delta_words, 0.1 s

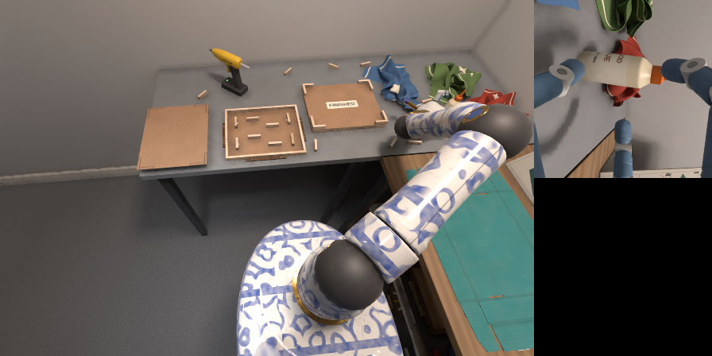R 613 630 636, 78 28 56, 50 -83 -27, 74, tips 0 -45 147, 39 23 147, -39 22 147. Base. Head -6 60. Camera 702, 0 87 50, 100 0 0

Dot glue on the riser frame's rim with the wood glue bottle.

R right 17 down 10 away 16 open 1t500500500i500500500m500500500
